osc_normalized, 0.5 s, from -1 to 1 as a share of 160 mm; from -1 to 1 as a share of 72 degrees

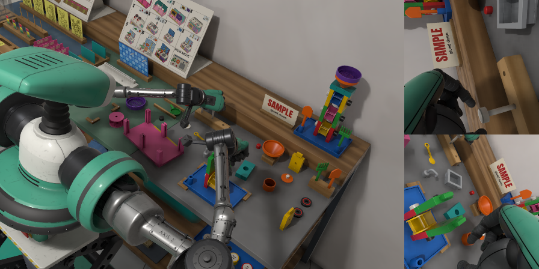R 440 -312 193, 10 -24 -97, 91 42 -1, 14, tips 15 26 124, 15 68 126, 6 43 74, -9 40 66, -21 39 59. L 731 -29 104, 67 40 -63, -51 86 1, 20, tips 15 -22 124, 16 -72 126, 6 -43 74, -10 -40 66, -22 -39 59. Base. Camera -310 -709 1079, 61 42 -67, 64 -76 10

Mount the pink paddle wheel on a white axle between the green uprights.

[0.000, 0.000, 0.000, 0.000, 0.000, 0.000, 0.70, 0.000, 0.000, 0.000, 0.000, 0.000, 0.000, 0.000, 0.000, 0.000, 0.000, 0.000, 0.000, 0.000, 0.000, 0.000, 0.000, -0.002, -0.062, 0.000, 0.000, 0.000, 0.58, 0.000, 0.000, 0.000, 0.000, 0.007, 0.000, 0.000, 0.000, 0.000, 0.000, 0.000, 0.000, 0.000, 0.000, 0.000, 0.000, 0.000, 0.000]
